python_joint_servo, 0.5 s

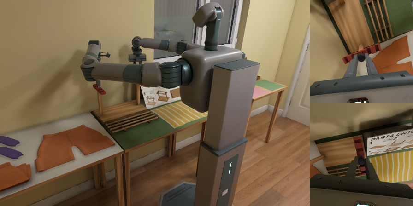R joints 89 2 -82 57 85 -96 -106, 730 28 1058, 0 0 -100, -34 -94 0, 27. L joints 84 39 -72 71 81 -101 105, 731 348 1059, 0 0 -100, -97 25 0, 27. Torso joints 774. Base. Camera -695 867 1622, 73 -52 -44, -57 -82 2
right.servo_j([1.559, 0.042, -1.437, 0.987, 1.485, -1.673, -1.853])
right.gripper.move(0.027)
left.servo_j([1.462, 0.678, -1.259, 1.231, 1.406, -1.769, 1.841])
left.gripper.move(0.027)
torso.move(0.774)
base.move(0.000, 0.000, 0.000)

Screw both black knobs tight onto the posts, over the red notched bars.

right.servo_j([1.537, 0.046, -1.443, 0.998, 1.467, -1.652, -1.847])
right.gripper.move(0.000)
left.servo_j([1.437, 0.677, -1.260, 1.228, 1.395, -1.749, 1.837])
left.gripper.move(0.000)
